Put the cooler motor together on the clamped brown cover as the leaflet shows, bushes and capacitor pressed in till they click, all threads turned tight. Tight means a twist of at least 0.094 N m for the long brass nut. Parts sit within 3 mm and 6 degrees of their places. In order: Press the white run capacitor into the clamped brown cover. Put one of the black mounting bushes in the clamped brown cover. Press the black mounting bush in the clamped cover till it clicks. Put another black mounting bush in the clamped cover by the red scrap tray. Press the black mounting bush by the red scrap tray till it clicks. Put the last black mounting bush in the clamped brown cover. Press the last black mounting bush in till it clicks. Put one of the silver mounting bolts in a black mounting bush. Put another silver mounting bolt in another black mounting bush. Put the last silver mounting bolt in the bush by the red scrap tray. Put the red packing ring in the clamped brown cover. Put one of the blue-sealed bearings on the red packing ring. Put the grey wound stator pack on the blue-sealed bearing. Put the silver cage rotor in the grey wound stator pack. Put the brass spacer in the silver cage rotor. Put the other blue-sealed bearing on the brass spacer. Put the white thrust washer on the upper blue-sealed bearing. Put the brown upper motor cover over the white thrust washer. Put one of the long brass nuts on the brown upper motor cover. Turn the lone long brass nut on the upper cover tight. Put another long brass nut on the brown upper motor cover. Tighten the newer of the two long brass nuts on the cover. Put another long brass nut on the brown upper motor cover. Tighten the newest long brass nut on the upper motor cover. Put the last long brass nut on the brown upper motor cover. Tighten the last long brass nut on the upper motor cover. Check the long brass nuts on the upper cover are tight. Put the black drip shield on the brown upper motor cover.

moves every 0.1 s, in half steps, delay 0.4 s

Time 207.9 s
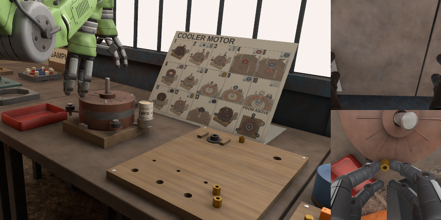C517 R443551449484598493540500408011t518486647i518512647m482511647r482489647e440511380 L448545529500600500421500562126t519586639i518414639m482414639r482587639e401497469

R497496509501590498500t500513495i500480491m500484491r500517491
R500496513501612498500t500513494i500478489m500482490r500518489
R504496514501616498500t500514494r500519490
R506496513503616499500m500482491
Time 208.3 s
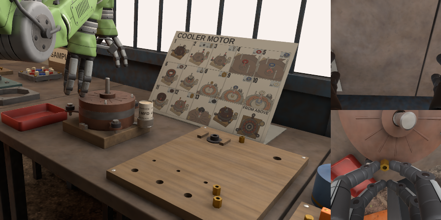C517 R443551449483598494534500406010t518486647i518512647m482507647r482494647e440509379 L448545529500600500421500562126t519586639i518414639m482414639r482587639e401497469

R509496510503618499500
R513496507500618500500
R513496505500616500500
R515496501501616498500
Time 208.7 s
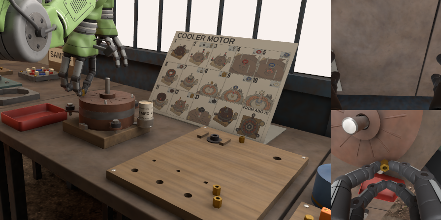C517 R443551452484599505464499407007t518487646i518510647m482506646r482495646e439510376 L448545529500600500421500562126t519586639i518414639m482414639r482587639e401497469

R516496497501616498500
R515496493501616498500
R514496490500616500500
R511496487500616500500
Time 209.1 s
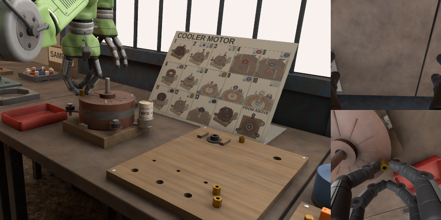C517 R445551455494599516405499468007t518487646i518510647m482506646r482495646e438509371 L448545529500600500421500562126t519586639i518414639m482414639r482587639e401497469

R510496484498618499500
R506496483498616499500
R503496480500616500500
R498496480500616500500
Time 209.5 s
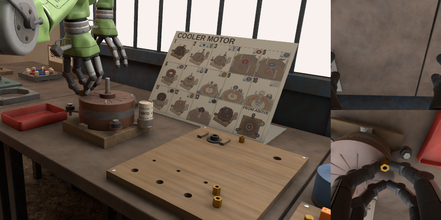C517 R449551455509598515415500552007t518487646i518511647m482506646r482495646e437506370 L448545529500600500421500562126t519586639i518414639m482414639r482587639e401497469

R497496480499616502500e502478526
R491496482499616502500e503484527 Le502502501
R489496483499616502500
R486496486500616500500e505484523
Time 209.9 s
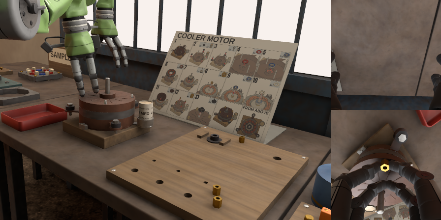C517 R451551452518598503485499599007t518487646i518511647m482506646r482495646e437500373 L448545529500600500421500562126t519586639i518414639m482414639r482587639e401497469

R485496488500616500500e504498518
R484496492499616502500e505498515
R483496494499608502500e506496508
R489496496500568500500e503500503
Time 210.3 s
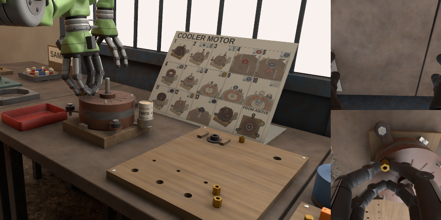C517 R450551448513598489566500575007t518487646i518511647m482506646r482495646e437495378 L448545529500600500421500562126t519586639i518414639m482414639r482587639e401497469

R494496498502526501500e502502501
hold
hold
R498494499500500500500t500509496i499483492m500486493r500514493
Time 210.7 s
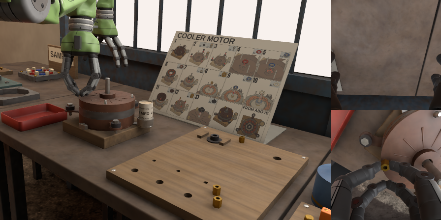C517 R447551446500598482600500500007t518488646i518511647m482506646r482495646e438495381 L448545529500600500421500562126t519586639i518414639m482414639r482587639e401497469

R496494499t500503499i500494498m500495498r500505498
R496492499t500499500i500501500m500501500r500499500
R499488497t500499500i500501500m500501500r500499500
R499484497t500498500i500501499m500502500r500499500
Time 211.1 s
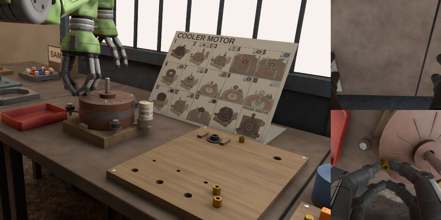C517 R447551446498598483599500488007t518487646i518511647m482506646r482495646e439495381 L448545529500600500421500562126t519586639i518414639m482414639r482587639e401498469

R499484497500492500500t500497500i500501499m500502500r500498500
R505490498500452500500t500494500i500505499m500507500r500493500
R513496498500408500500i500506500m500509500r500489500
R515500501500386500500t500498500i500504500m500508500r500490500
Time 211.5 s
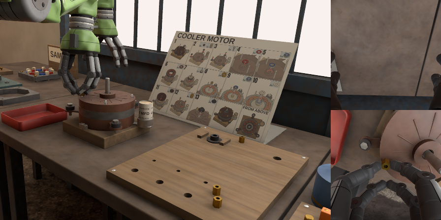C517 R446550447498598483599500487011t518486646i518514648m482508646r482493646e439494381 L448545529500600500421500562126t519586639i518414639m482414639r482587639e401498469

R511500504500382500500e495522490
R510500508500382500500m500503500
R507500509500380500500
R505498510500380500500
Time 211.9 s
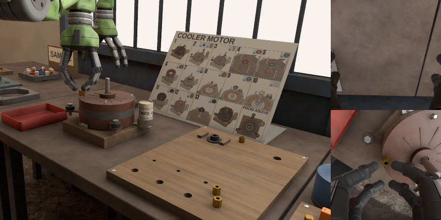C517 R448548447504598483597500522021t518481646i518518647m482513646r482487646e438495381 L448545529500600500421500562126t519586639i518414639m482414639r482587639e401498469

R502498511500380500500
R500500513500382500500
R496500511501382498500
R492500510501382498500
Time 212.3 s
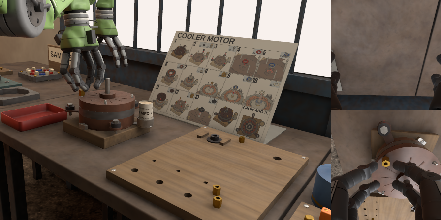C517 R451548449515599493545500589022t518481646i518519647m482519646r482481646e437502378 L448545529500600500421500562126t519586639i518414639m482414639r482587639e401498469

R490498509498380499500
R489498507498380499500
R486500504500382500500
R485500501500382500500
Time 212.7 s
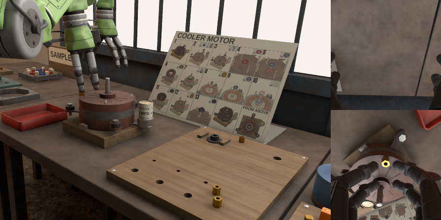C517 R450548453515598509449500586022t518481646i518519647m482519646r482481646e437511373 L448545529500600500421500562126t519586639i518414639m482414639r482587639e401498469

R485498499500380500500
R485500495500380500500
R486498491500382500500
R489500488500382500500e508502520
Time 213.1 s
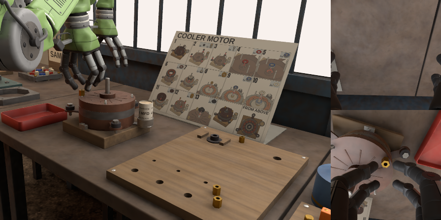C517 R448548455503599517401500515022t518481646i518519647m482519646r482481646e438514373 L448545529500600500421500562126t519586639i518414639m482414639r482587639e401498469

R489498488500382500500 Le498494499
R493500485500382500500
R497500484500382500500
R500512483500382500500
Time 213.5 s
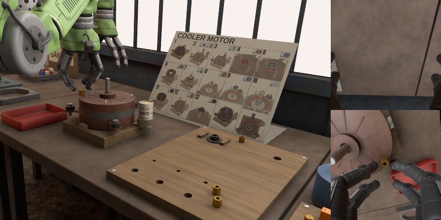C517 R444548454489599513426500433022t518481646i518519647m482519646r482481646e439515376 L448545529500600500421500562126t519586639i518414639m482414639r482587639e401498469

R501518485500390500500
R502514488498432499500
R500504494500476500500
hold
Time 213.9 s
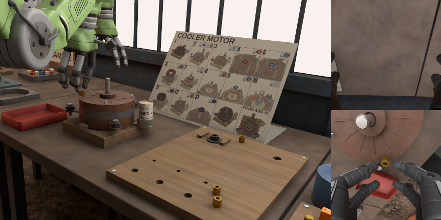C517 R443548450483599499506500400022t518481646i518519647m482519646r482481646e440511380 L448545529500600500421500562126t519586639i518414639m482414639r482587639e401497469

hold
Rt500503500i500497499m500498500r500502500
R501500498t500505500i500494499m500496500r500505500
Ri500495500
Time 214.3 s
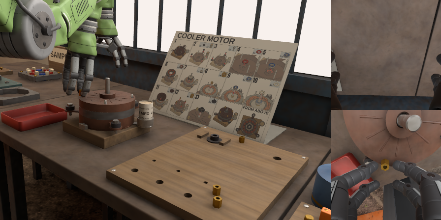C517 R443551449484598492546500411022t518481646i518519647m482519646r482481646e440509381 L448545529500600500421500562126t519586639i518414639m482414639r482587639e401497469

R499500497t500505500i500496500m500496500r500505500
Rt500505500i500496500m500496500r500505500
Rt501500500i500495500m500496500r500505500
Ri500501500m500496500r500505500
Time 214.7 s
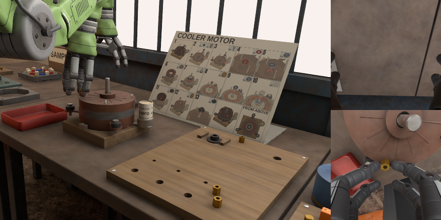C517 R443551449484598492545500411014t518485646i518515646m482516646r482485646e440510380 L448545529500600500421500562126t519586639i518414639m482414639r482587639e401497469

Rt500499499m500496500r500505500
Ri500501500m500496501r500505500
R500500500500508500500m500496500r500504500e501494498
R499498504500548500500m500495500
